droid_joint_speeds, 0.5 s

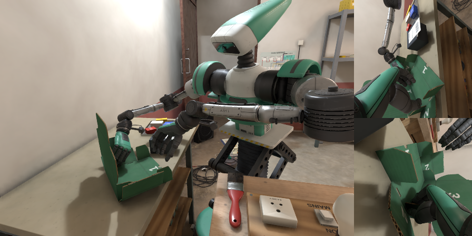R joints 32 60 -25 99 88 -52 -89, 570 -284 23, 60 -7 -80, 3 100 -6, 0, tips 15 40 123, 20 53 125, 3 51 125, -13 50 121, -28 49 109. L joints 102 36 -97 119 67 -42 -17, 455 -63 114, 53 -6 -85, 17 98 4, 44, tips 15 -18 124, 21 -76 126, 4 -78 125, -12 -80 122, -28 -76 109. Torso joints 191. Base. Camera 781 479 456, -56 -77 -31, -80 60 -6

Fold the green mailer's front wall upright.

[0.00, 0.00, 0.00, -0.01, 0.00, 0.00, -0.01, 1.00, 0.000, 0.000, 0.000, 0.000, 0.000, 0.000, 0.000, 0.000, 0.000, 0.000, 0.000, 0.000, 0.000, 0.000, 0.000, -0.17, 0.11, -0.10, 0.25, -0.75, 0.01, 0.34, 0.72, 0.000, -0.015, -0.002, 0.000, 0.012, -0.002, 0.000, 0.010, -0.001, 0.000, 0.013, 0.000, 0.000, 0.005, 0.000, 0.002, 0.000, 0.000, 0.000]
